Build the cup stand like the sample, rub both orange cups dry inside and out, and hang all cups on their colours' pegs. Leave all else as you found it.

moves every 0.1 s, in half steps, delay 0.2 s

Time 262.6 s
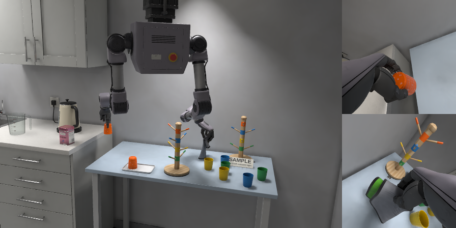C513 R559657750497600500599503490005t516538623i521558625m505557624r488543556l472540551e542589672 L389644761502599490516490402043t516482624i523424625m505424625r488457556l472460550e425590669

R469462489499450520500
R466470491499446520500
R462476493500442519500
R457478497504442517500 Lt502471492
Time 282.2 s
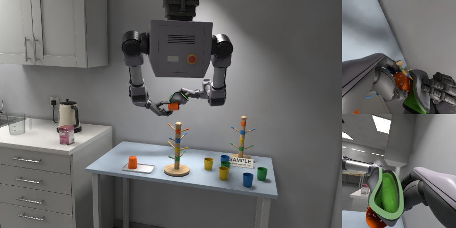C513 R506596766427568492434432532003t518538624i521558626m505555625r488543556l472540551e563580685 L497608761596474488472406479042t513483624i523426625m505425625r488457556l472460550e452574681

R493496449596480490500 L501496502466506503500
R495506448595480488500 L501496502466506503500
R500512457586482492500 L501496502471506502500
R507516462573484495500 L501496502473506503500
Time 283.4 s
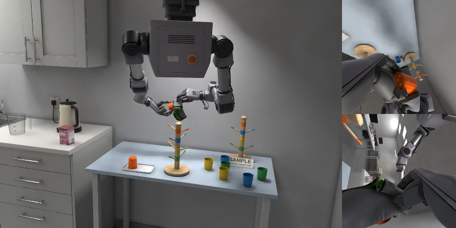C513 R512596753416539538446448434002t519539623i521559626m505555625r488543556l472540551e574584674 L497608761596475492477405520042t514482624i523425625m505425625r488457556l472460550e451563693

R503518512497484514500 L503498501499502498500
R498512508498490508500m500491495
R494508506499494503500
hold
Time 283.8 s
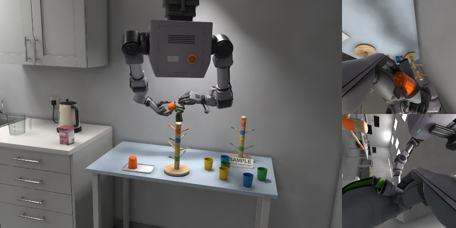C513 R514599755409531528459442429003t519539623i521559626m505555625r488543556l472540551e572579683 L497608761596474491476405520042t514482624i523425625m505425625r488457556l472460550e450562694

R494502502 L503498498
R496502501
hold
hold
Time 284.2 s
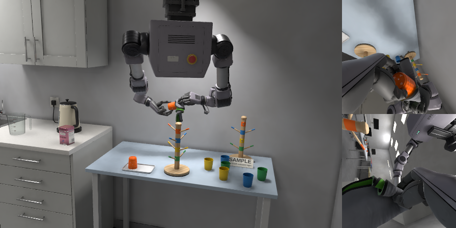C513 R514600755408530526460442429003t519539623i521559626m505555625r488543556l472540551e572579685 L497608761596474491476405520042t514482624i523425625m505425625r488457556l472460550e450562694

hold
hold
R493502500t498516494
R491502501t497506498i500495498m500500498r500499502l500499502
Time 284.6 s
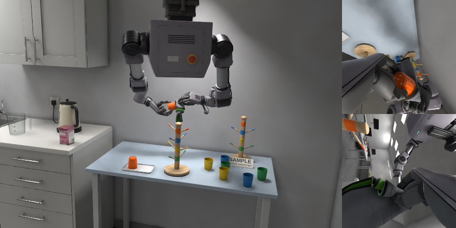C513 R514600755408530526460442429003t519539623i521559626m505555625r488543556l472540551e572579685 L497608761596474491476405520042t514482624i523425625m505425625r488457556l472460550e450562694

R487504502t496487501i501511500m500515500r500499505l500499504
R484504501t496474501i502517499m500520500r500498509l501498508
R479504501t497471501i502518499m500525501r500498508
R478504500t498475499i502518499m500517500r500499505 L503500501
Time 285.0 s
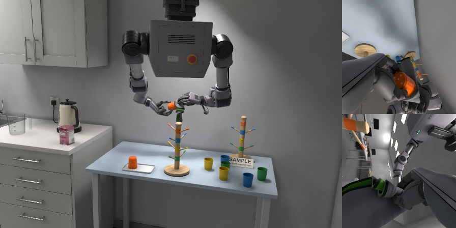C513 R512600755408530526460442429022t516530624i522567626m505566625r488541561l473539555e571579685 L497608761596474491476405520042t515482624i523425625m505425625r488457556l472460550e450562694

R478504500t499483499i501509500m500509500l500500502
R478504500t499489499m500502500 Lt502468492i499516497
R478504500i500499500
R478504500t501497500i500499500
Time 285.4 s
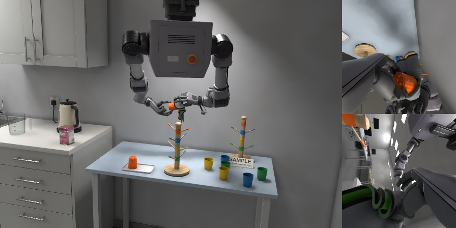C513 R508601755409531527460442429062t514506624i524583625m505583625r489540566l473538559e567579685 L497608761596474491477405520042t514482624i523425625m505425625r488457556l472460550e451562694

R478504500t501499500
R480504499t502501500
R482502498t502502500
R483502496t502502501
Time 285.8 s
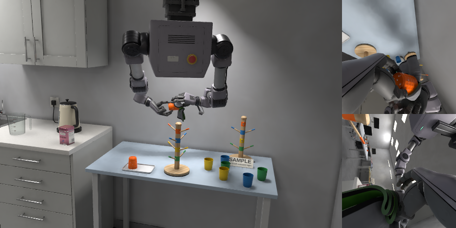C513 R504601755409531527460443429061t514506623i524582625m505582625r489540566l473538559e565580685 L496608761596475492477405520042t514482625i523425625m505425625r488457556l472460550e451562694

R483500496t502502501
R483500496t502502501
R483502496t502502501
R483502496t501503501
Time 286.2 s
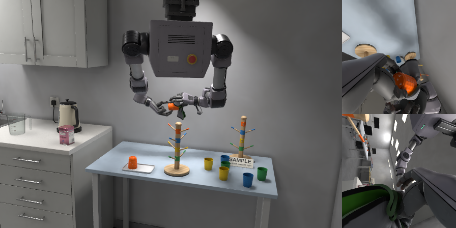C513 R501601754409531527459443429059t515508624i524582625m505582625r489540566l473538559e563580684 L496608761596475491477405520042t514482625i523425625m505425625r488457556l472460550e450562694

R482500498
R482498495t501503500
R485498495
R490498495t500503500
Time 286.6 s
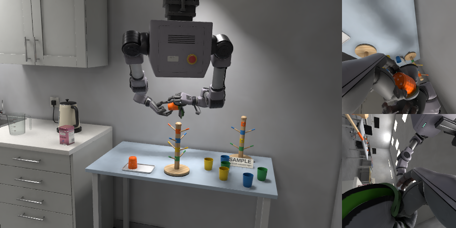C513 R498601753409531527459443429058t516510625i524582625m505582625r489540566l473538559e561581683 L496608761596475491477405520042t513482625i523426625m505425625r488457556l472460550e450562694

R492498498
Rt500504500
Rt499505500
hold
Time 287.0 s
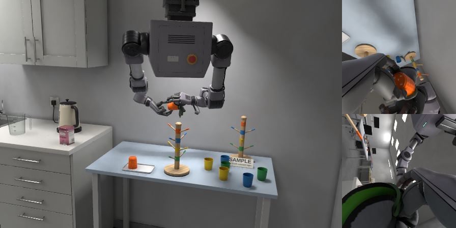C513 R497601753409531527459443429058t516509625i524582625m505582625r489540566l473538559e560581682 L496608761596475491477405520042t513483625i523426625m505425625r488457556l472460550e450562694

R497500499
R496502498
R496504493t500505500
R494508494
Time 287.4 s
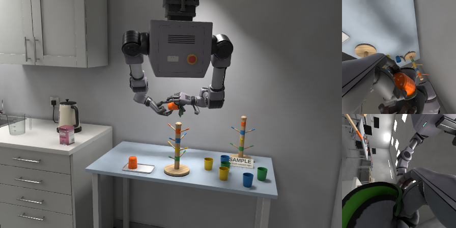C513 R497601753409531527460442429057t515511625i524582625m505582625r489540566l473538559e560581683 L497608761596474491477405520042t512483625i523426625m505425625r488457556l472460550e451562694

R496512501
R497510509
R497504514
R493496512
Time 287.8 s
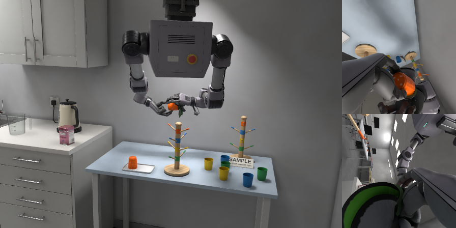C513 R497602753409531527460443429053t514514624i524582625m505582625r489540566l473538559e560581683 L496608761596475491477405520042t512482625i523426625m505424625r488457556l472460550e450562694

R492488505t502499500
R489484498
R490486488t500498499
R491496482t498500499
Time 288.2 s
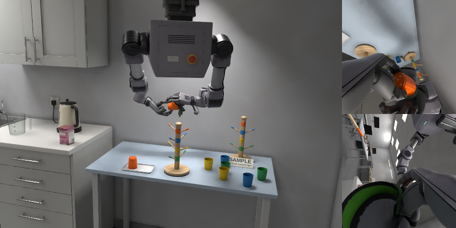C513 R496601754409532527459443429055t517512624i524582625m505582625r489540566l473538559e559580684 L496608761596475491477405520042t512483625i523426625m505425625r488457556l472460550e450562694

R492508484
R495516492t498505500
R497520502t500507501
R499516513
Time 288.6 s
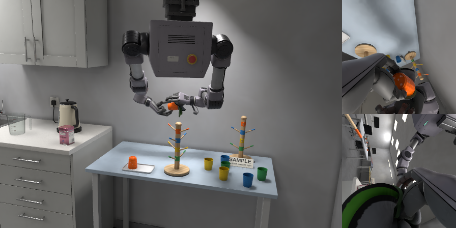C513 R495601752409531527459443429060t513508623i524582625m505582625r489540566l473538559e559581682 L496608761596475491477405520042t511482625i523426625m505424625r488457556l472460550e450562694

R498506518t503505501
R495494518
R491484508t503499500
R489482498t501498500
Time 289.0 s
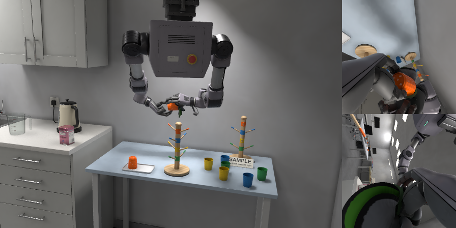C513 R496602755409532527459443429051t515516624i524582625m505582625r489540566l473538559e559580685 L496608761596475491477405520042t512482625i523426625m505425625r488457556l472460550e450562694

R489486486t499498500
R489492483t498500500
Rt497503500
R492498495t498506501
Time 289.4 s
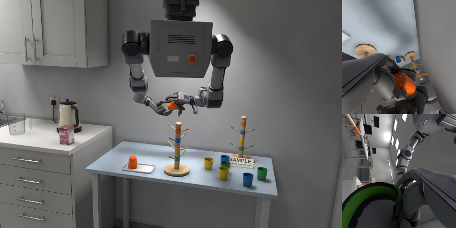C513 R495600753409532527459443429060t517507624i524582625m505582625r489540566l473538559e558581682 L496608761596474491476405520042t512483625i523426625m505425625r488457556l472460550e450562694

Rt498508501
Rt498510501
Rt499511500
R493496500501500502500t499512500
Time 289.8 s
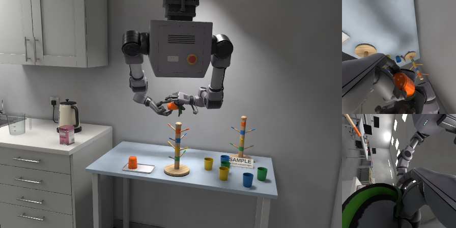C513 R494600752409531527459442429061t515506625i524582625m505582625r489540566l473538559e558581682 L496608761596474491476405520042t512483625i523427625m505425625r488457556l472460550e450562694

R492494498500502500500t499513500
R489494498500504500500t499513500
R489494498500504500500t499514500
R489494498502504499500
R489494498502504499500t500515499
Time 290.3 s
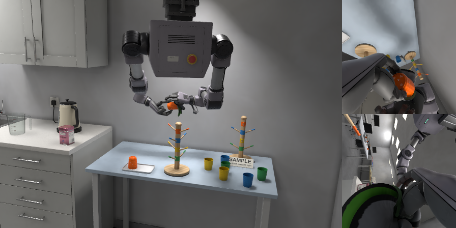C513 R494600752410533529457443430060t515507624i524582625m505582625r489540566l473538559e558582680 L496608761596474491476405520042t511484625i523427625m505426624r488457556l472460550e450562694

R491496497500502500500t500516499
R492496498t500517499
hold
Rt500516499
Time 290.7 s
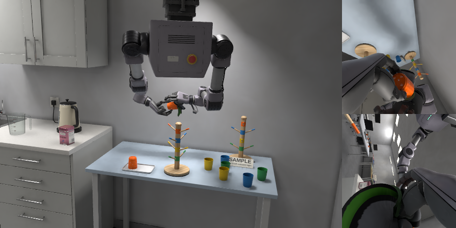C513 R494600752412534532454444431059t515509624i524582625m505582625r489540566l473538559e558583678 L496608761596474491476405520042t510484625i523428625m505426624r488457556l472460550e450562694

Rt500517499
R492494498
R489492502490504499500t500517499 L508502502504498499500
R488490508476508499500 L508502502509496499500
R490486514458512501500t500517499 L507504500516496499500
R491482523443514504500 L508502502521494499500
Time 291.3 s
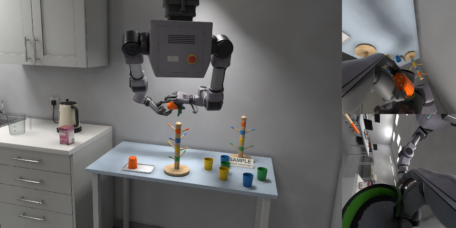C513 R494600753413537532451441435057t515510624i524582625m505582625r489540566l473538559e558583678 L496607761596473491475405519042t511484625i523428625m505426624r488457556l472460550e450563693

R491482530428516506500t500516499 L508502502527494497500
R492482536416516510500 L509504499531494496500
R496486541408518512500t500513499 L509504499534492497500t504465491i499514497
R497492543406518513500 L509504499534492497500
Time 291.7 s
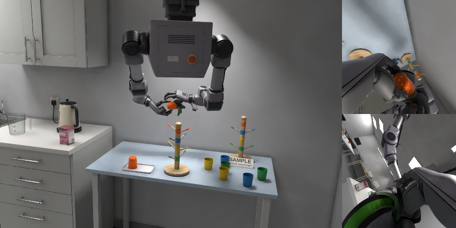C513 R493598758415548522448419472053t515514624i524582625m505582625r489540566l473538559e558583679 L496607761596473489473404502042t514485625i523428625m505428624r488457556l472460550e450569687

R498500544403518513500t500511499 L509504496534494497500
R500508543403518513500 L508504495535494499500
R500516540403518513500t500510500 L509504496537494498500
R500522533405518512500t500509500 L510504493536494496500
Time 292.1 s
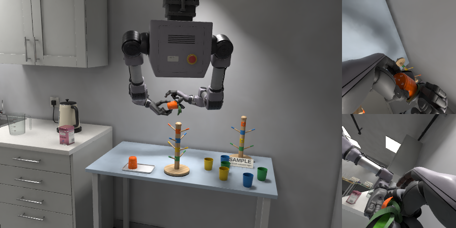C513 R494598765413549499454419536052t515515624i524582625m505582625r489540566l473538559e558582681 L496607762596473487471407479042t518485625i523428625m505428625r488457556l472460550e451574681

R501528531405520512500t499508500 L508502495534494497500
R502534525403520513500 L508500495536494496500
R503538515403520513500 L510500493536494496500
R504540509405520512500 L510500493534494494500
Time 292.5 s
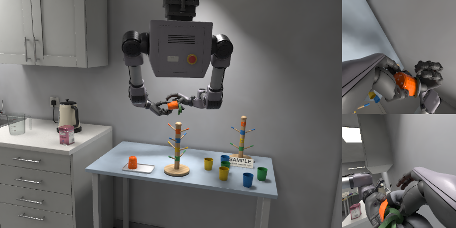C513 R496603770408535481467458585055t516512625i524582625m505582625r489540566l473538559e557582681 L496608762596475486471415455042t518483625i523426626m505426625r488457556l472460550e451577676

R503542501404520510500t499510499 L510498493534496494500
R501542494402520511500 L508496495537496495500
R498542487403518513500 L509494496537496495500
R499540479403518513500t499510500 L509494496536496493500
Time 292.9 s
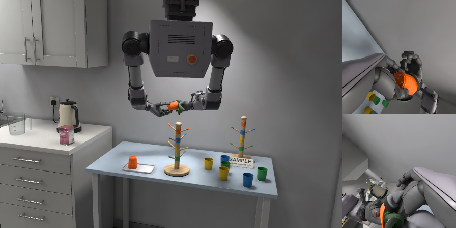C513 R497610771403513477480521596056t516512624i524582625m505582625r489540566l473538559e554583678 L496608762596476484472429435042t517481625i523424626m505424625r488457556l472460550e451579673

R497536473402518511500 L509492496535496492500
R495530467402518511500t499510500 L509492496536496493500
R493524464403518513500 L511494495536496493500
R494518461402516511500 L509492496536496493500
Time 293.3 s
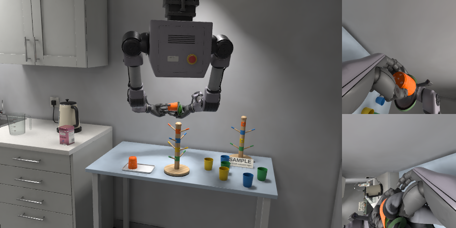C513 R498616767401492489487576564056t514512624i524582625m505582625r489540566l473538559e552585674 L496608761596478483474448418042t515481625i523424626m505423625r488457556l472460550e450580671

R491512456401516512500 L509492499535496492500
R491504456402516511500 L507492500536496493500
R488496455402516511500 L507492500536494493500
R487490458404516510500t500509500 L508494502534494494500
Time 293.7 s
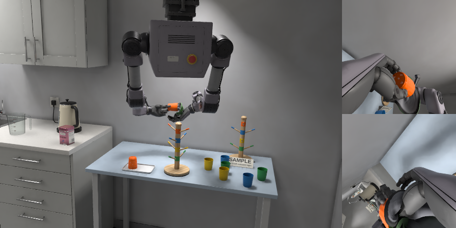C513 R497618760402483511483599503055t514512624i524582625m505582625r489540566l473538559e551586671 L496608761596480481476470408042t514482625i523425626m505425625r488457556l472460550e448580672

R488486463411514510500 L507494503532494494500
R486484471422512508500t500508500 L507494503528494496500
R489486479444508505500 L507496503521494496500
R490490485464504504500 L509498503513496498500
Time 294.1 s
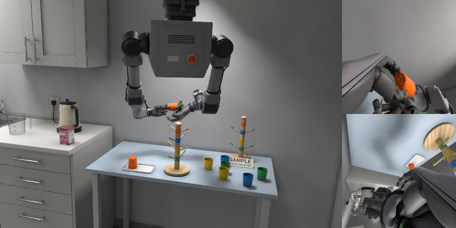C513 R496616753406489531473580447055t516512625i524582625m505582625r489540566l473538559e552586670 L496608760596481479478493403042t514484625i523428626m505427625r488457556l472460550e446578676

R492496491481502500500 L509496503
R491498494t498508499
R491500494497500499500 L508498505502496499500
hold
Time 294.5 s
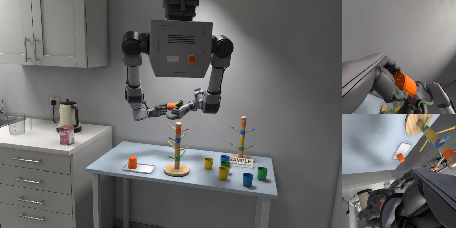C513 R496614752407495536470566431056t516512625i524582625m505582625r489540566l473538559e552586670 L496608760596482479479501402042t514485625i523428626m505427625r488457556l472460550e446577677

hold
Rt498509500
hold
R498502497503500498500 L508498505497498499500
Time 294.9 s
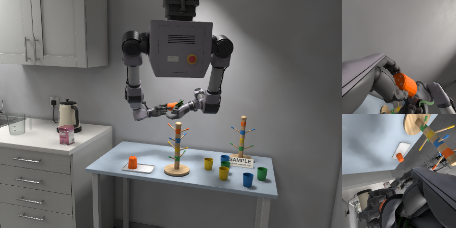C513 R496614752407495536470565431056t516511624i524582625m505582625r489540566l473538559e552586670 L496608760596482479479502402042t514485625i523428626m505427625r488457556l472460550e446576677

R505502497508498497500t497509500
R512502497511498498500t497509500 L508496505497498499500
R515502497513498498500 L507498503496498501500
R518504498517498496500 L505498504494498502500
R519506500524496496500 L503498505491498501500
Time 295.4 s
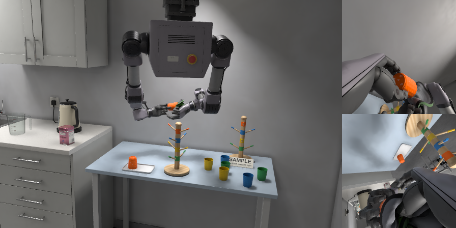C513 R498614752406493534471569434055t515512625i524582625m505582625r489540566l473538559e554586670 L496608760596481479478500402042t514485625i523428626m505427625r488457556l472460550e446577677

R519510507537494495500 L502498506487500502500
R516516513555492493500t498506500 L501500504481500503500
R513518523573488491500t498505499 L499500503474502505500
R510516530586486489500 L501500502469504504500
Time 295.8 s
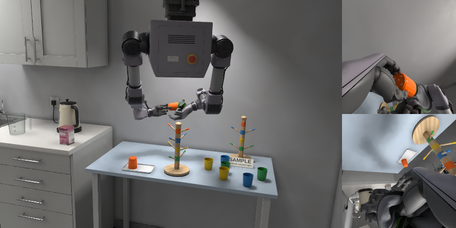C513 R501615753405489529475582449054t514514625i524582625m505582625r489540566l473538559e556587669 L497608760596481479477492403042t513484625i523428626m505427625r488457556l472460550e447578674

R508512538592484488500t499504499 L501498504466504503500
R505506540595484488500t500503500 L501498502466504503500
R505500540595484488500 L501498502467506505500i499515496m500516495
R505492540595486488500t501503500 L502500499466506503500
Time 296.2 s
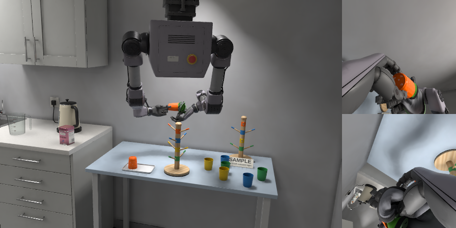C513 R503617759402483509484599504054t513514624i524582625m505582625r489540566l473538559e556586671 L497608761596479481475470408042t512484624i523427626m505426625r488457556l472460550e449580671

R503484538595486488500t502503500 L502498499466506503500
R501478538597484487500 L501500497466506503500
R500474533597484487500t503505500 L502500499466508503500
R498468530597484487500 L503500498466508503500t506469492i498518496m500518495
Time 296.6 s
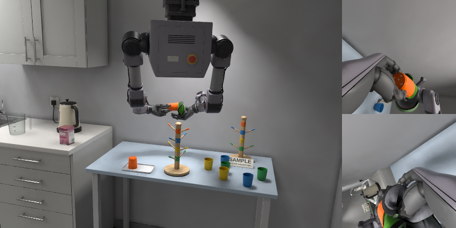C513 R503615766401492488486576564057t513510624i524582625m505582625r489540566l473538559e557585674 L497608761596477483473449418042t512482625i523426626m505425625r488457556l472460550e450580671

R497464521596484490500t503507500 L502498496466508503500
R495460515596482490500t502508500 L502500496466508503500
R495458508598482489500t501509500 L502500496464510504500
R494456502598484489500 L502500496466510503500
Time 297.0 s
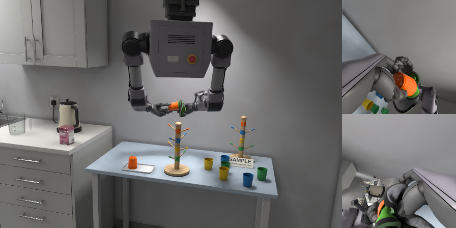C513 R503609770403512477480520596058t516509624i524582625m505582625r489540566l473538559e559583677 L497608761596476485472430434042t514482625i523426626m505425625r488457556l472460550e451579673

R493458493598484489500 L502500496466508503500
R490460485596482490500t499508500 L502502496466508503500t502468491
R491464479594482491500t498507500 L501502497464508504500
R491468475596482490500 L501504497464508504500
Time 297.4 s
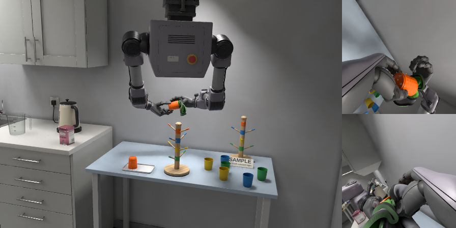C513 R501602769408535482468457584056t517512624i524582625m505582625r489540566l473538559e561583679 L497607761596474487471416455042t515483625i523426626m505426626r488457556l472460550e452577677

R491472468596482490500 L499504496467508505500
R492478465596482490500t499506499 L501504494467508505500
R492484462596482490500 L501504497466508506500
R493490459598482489500 L501506497464508507500
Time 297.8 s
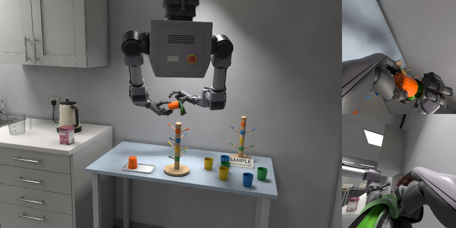C513 R500597764413548500455418535055t515512625i524582625m505582625r489540566l473538559e563583679 L497607761596473488471407478042t513484625i523427626m505426626r488457556l472460550e452574681

R494498458596482490500 L501504497466508506500
R495504460593482489500 L501504497467508505500t505465491i499515496
R496508464584482490500 L501504497470506505500
R497510473571486492500t500506500 L502504499474504505500
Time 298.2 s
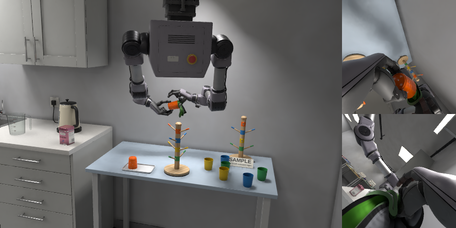C513 R499597757415547523448420472056t515512624i524582625m505582625r489540566l473538559e563584676 L497607761596473490473404502042t512484624i523428626m505427626r488457556l472460550e451568688

R499510479552488495500 L502504499481504503500
R498506487533492495500 L502504499488502503500
R497500495515496497500 L500502500
L502502499498500501500
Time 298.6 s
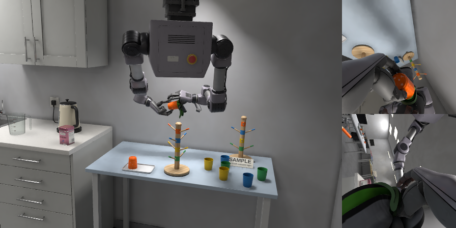C513 R499599752415538535448443436055t516512624i524582625m505582625r489540566l473538559e562585675 L497608761596473491475405519042t512484624i523428626m505427625r488457556l472460550e451563693

Rt498505501
hold
hold
R496498501
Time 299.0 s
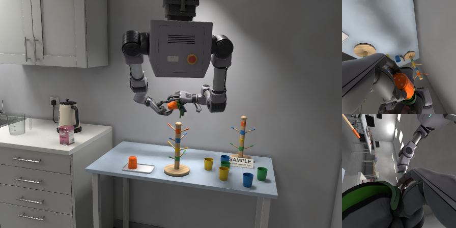C513 R499599752415538536448446434056t516511625i524582625m505582625r489540566l473538559e562585674 L497608761596474491476405520042t512484624i523428626m505427625r488457556l472460550e451563693

R491498501 Lt507465491i499514496
R486498500t498505499
R483498499
R481498500
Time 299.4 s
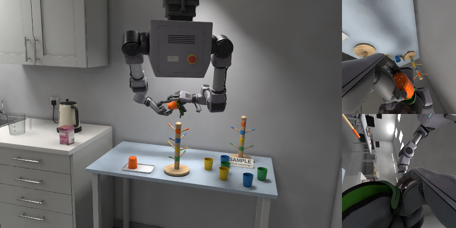C513 R498599752415538536448446434056t515511625i524582625m505582625r489540566l473538559e561585674 L497608761596474491476405520042t513485625i523428626m505427625r488457556l472460550e450563693

R481498500
R482498502
R482498502t498508500 L504502499
R486498500
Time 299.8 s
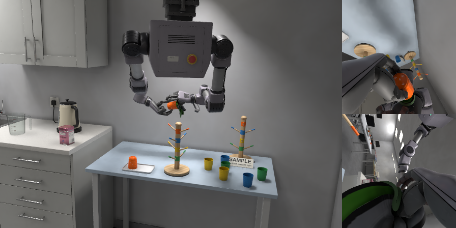C513 R496599752415538536448446434058t515509624i524582625m505582625r489540566l473538559e559585674 L496608761596474491476405520042t514485625i523428625m505427625r488457556l472460550e450563694

R488496500t498509500
R490496499
R491496501t498510500
Rt498511500
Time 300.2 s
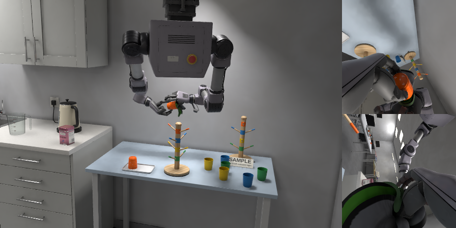C513 R494600752415539536448446434058t515509624i524582625m505582625r489540566l473538559e558585675 L496608761596474491476405520042t514485625i523428625m505428624r488457556l472460550e450562694

hold
Rt499512500
R493494500499498503500
R493492504489500505500t499512499 L507502500504498499500
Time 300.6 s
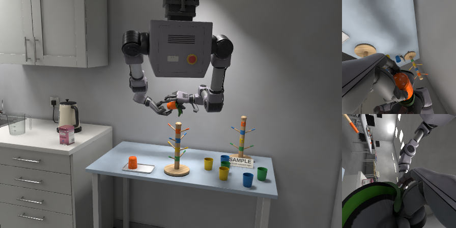C513 R494600752415539536447446434058t515509624i524582625m505582625r489540566l473538559e558585675 L496608761596474491476405520042t514485625i523428625m505428624r488457556l472460550e450562694

R492488510474504505500 L507502500510498501500
R492484517455508508500t498513499 L509502499516496499500
R493480526439510509500 L507502500522496497500
R496480534424512511500 L506504498528494496500
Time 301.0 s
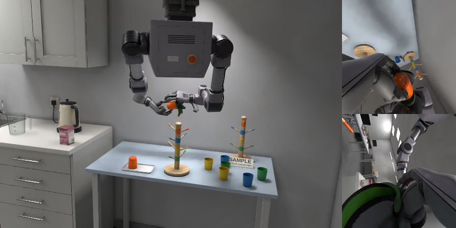C513 R494599753415542533447438443057t515511624i524582625m505582625r489540566l473538559e558584676 L496607761596474491476404516042t515485625i523429625m505428624r488457556l472460550e450565691

R497482540415516512500 L504504499531494496500
R500488543406518513500 L505506497534492497500
R501496545406518513500 L505506497536494496500
R502504547403518513500 L505506497536494496500
